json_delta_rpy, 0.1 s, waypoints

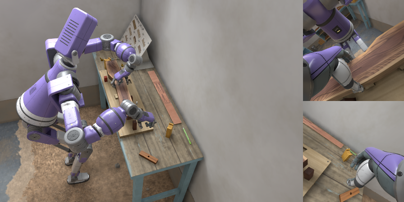R 452 -412 971, 0 0 -100, 100 0 0, 36, tips 15 22 125, 24 72 125, 6 72 126, -10 40 66. L 414 14 919, 4 -1 -100, 100 0 4, 73, tips 16 -1 125, 24 -89 126, 6 -89 126, -10 -43 55. Base. Camera 109 -1254 2107, 28 64 -72, 94 -33 7

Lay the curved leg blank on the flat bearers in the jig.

{"right": {"position": {"x": -0.9, "y": 0.3, "z": -0.2}, "rotation": {"roll": 0.1, "pitch": 0.2, "yaw": 0.3}, "grip": 0.36, "thumb": {"thumb_x": 0.1, "thumb_y": -0.1, "thumb_z": 0.0}, "middle": {"middle_x": 0.0, "middle_y": 0.1, "middle_z": 0.0}, "ring": {"ring_x": 0.0, "ring_y": 0.2, "ring_z": -0.4}}, "left": {"position": {"x": -2.3, "y": -0.6, "z": 0.0}, "rotation": {"roll": -0.1, "pitch": 0.1, "yaw": 0.0}, "grip": 0.61, "thumb": {"thumb_x": 2.1, "thumb_y": -43.1, "thumb_z": -6.1}, "index": {"index_x": -2.3, "index_y": 24.9, "index_z": -2.5}, "middle": {"middle_x": 0.2, "middle_y": 22.7, "middle_z": -4.6}, "ring": {"ring_x": 0.0, "ring_y": 0.4, "ring_z": 0.3}}}
